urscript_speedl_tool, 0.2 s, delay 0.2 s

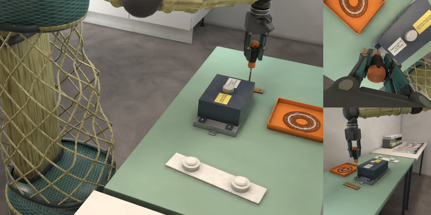R 349 690 1443, 0 100 0, -100 0 -6, 30. Camera 1701, 2 54 84, 100 -3 0

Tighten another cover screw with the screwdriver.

speedl(in_tool([0.005, 0.012, 0.004, 0.00, -0.01, -1.88]), a=5)
rq_move(207)
